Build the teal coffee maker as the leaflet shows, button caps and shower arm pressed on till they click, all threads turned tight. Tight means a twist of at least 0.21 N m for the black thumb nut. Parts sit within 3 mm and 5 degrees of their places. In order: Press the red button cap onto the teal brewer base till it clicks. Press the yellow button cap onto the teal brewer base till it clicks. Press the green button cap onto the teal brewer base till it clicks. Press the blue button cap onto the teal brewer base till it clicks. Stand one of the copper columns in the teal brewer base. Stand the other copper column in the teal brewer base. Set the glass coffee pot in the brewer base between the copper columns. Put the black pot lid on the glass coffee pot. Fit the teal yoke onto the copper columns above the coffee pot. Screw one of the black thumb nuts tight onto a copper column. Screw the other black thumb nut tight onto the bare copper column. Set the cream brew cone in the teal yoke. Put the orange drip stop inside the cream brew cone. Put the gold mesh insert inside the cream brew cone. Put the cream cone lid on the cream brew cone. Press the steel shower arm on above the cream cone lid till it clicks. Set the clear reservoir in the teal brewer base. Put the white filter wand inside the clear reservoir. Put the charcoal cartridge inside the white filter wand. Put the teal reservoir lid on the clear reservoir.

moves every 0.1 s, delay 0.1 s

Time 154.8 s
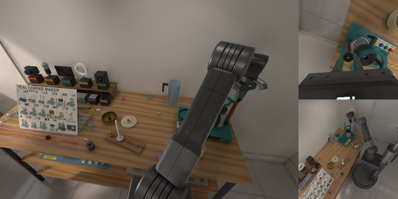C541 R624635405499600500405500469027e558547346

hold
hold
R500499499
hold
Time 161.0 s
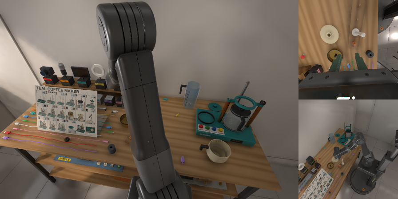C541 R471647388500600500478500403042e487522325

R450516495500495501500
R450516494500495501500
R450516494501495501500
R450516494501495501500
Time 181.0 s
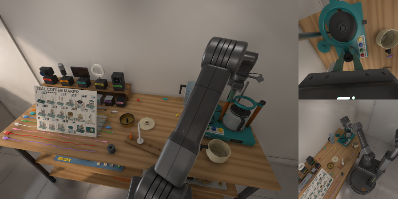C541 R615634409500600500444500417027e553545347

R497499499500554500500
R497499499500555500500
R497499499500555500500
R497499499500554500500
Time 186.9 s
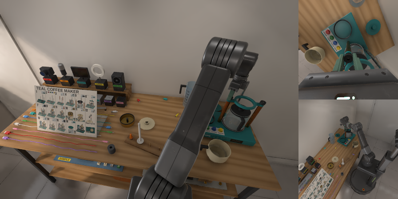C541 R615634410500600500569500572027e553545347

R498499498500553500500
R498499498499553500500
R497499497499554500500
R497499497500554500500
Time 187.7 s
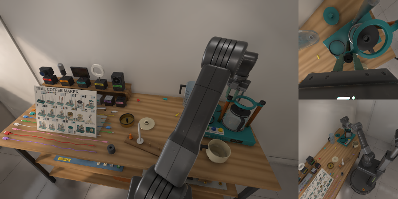C541 R615634409501600500567500426027e552545347

R495499498500554501500
R495499498500554501500
R495499499500554501500
R495499499500553501500
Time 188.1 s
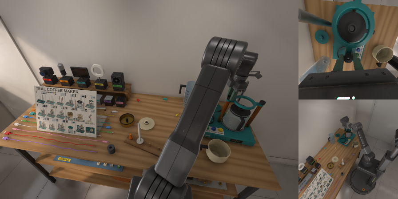C541 R615634409501600500491500400027e552545347

R495499499500553501500
R495499500501554501500
R495499500501554501500
R496499501500553501500
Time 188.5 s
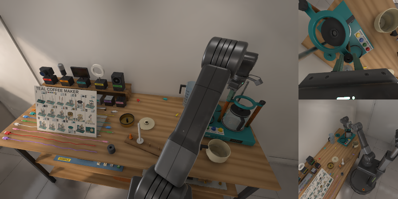C541 R615634409500600500421500439027e552545347

R496499501500553500500
R496499501501554500500
R496499501501550500510
R497499501501531500508
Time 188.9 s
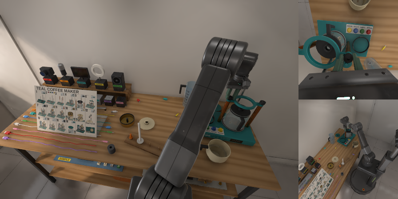C541 R615634409500600499401500516027e553545348

hold
hold
R498499500500496500500
R499499499500477500500
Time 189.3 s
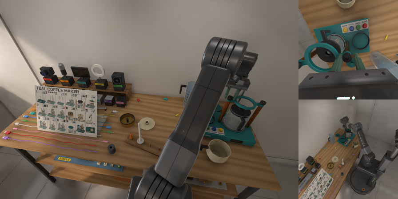C541 R615634409500600500405500532035e553545347

R499499499500457500500
R499499499500448500500
R499499499501446500500
R499499499501446500500
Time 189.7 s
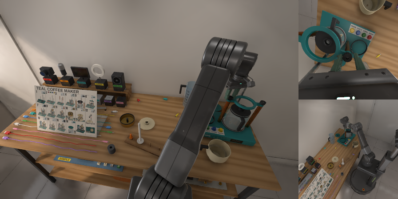C541 R615634409500600500405500469035e553545347

R499498499500447500500
R499499499500447500500
R499499499500446500500
R499499499500446500500
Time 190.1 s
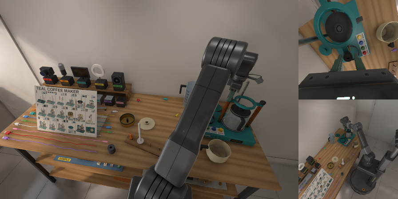C541 R615634409500600500458500409035e553545347

R499499499500446500500
R498499499500447500500
R499499499500447500500
R499499499500446500500
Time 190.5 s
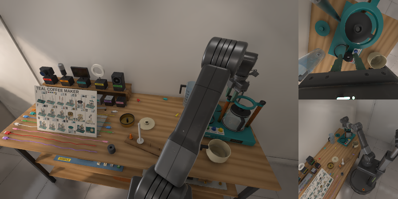C541 R615634409500600500547500412035e553545347

R499499499500446500500
R498499499500447500500
R498498499501447500500
R499499499501446500500
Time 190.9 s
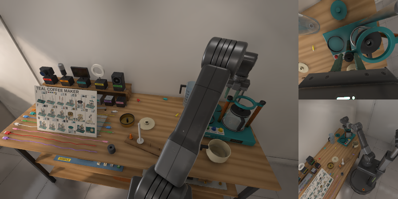C541 R615634409500600500594500465035e553545347

R499499499500446500500
R499499500500447500500
R499499500500447500500
R499499499500446500500
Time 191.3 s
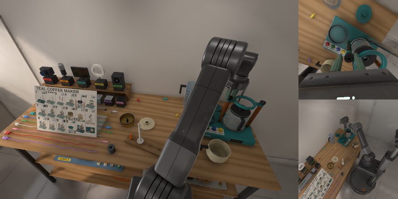C541 R615634409499600500585501553035e553545347

R499499499500446500500
R499499499501446500500
R499499499501446500500
R499498498500447499500
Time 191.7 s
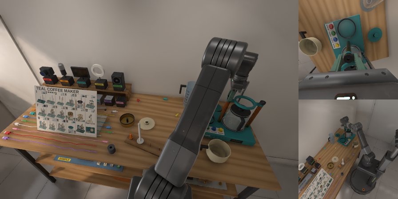C541 R615634409499600500528500596035e553545348

R498499499500447499500
R498499499501446500500
R499499499500450500500
R499499499500470500500
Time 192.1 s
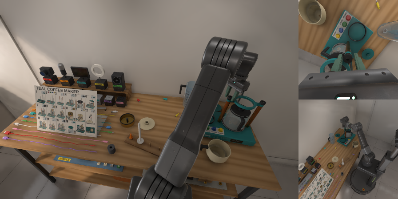C541 R615634409500600500449500586035e553545347

R499499500500490500500
R499499499
R499499499500500500465
hold
hold
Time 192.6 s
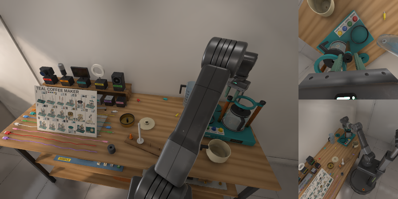C541 R615634409500600500435500576035e553545347

hold
hold
hold
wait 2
R498499500501523500500
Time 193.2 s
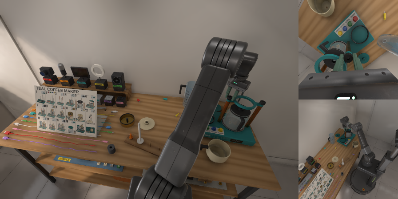C541 R615634409500600499435500576027e553545348

R498499500500546500500
R498499500500553500500
R498499500500554500500
R498499499500554500500
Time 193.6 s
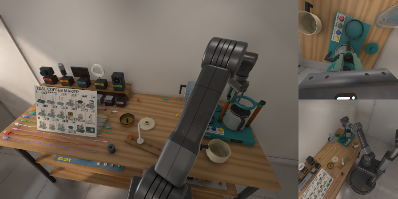C541 R615634409500600500494500600027e553545348

R498499499500554500500
R498499499500554500500
R498499499500554500500
R498499499500554500500
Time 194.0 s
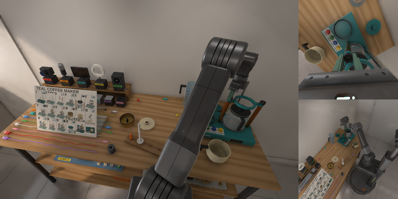C541 R615634409500600500569500573027e553545347

R497499498500554500500
R497499498499554500500
R497499498499554500500
R497499498500554500500
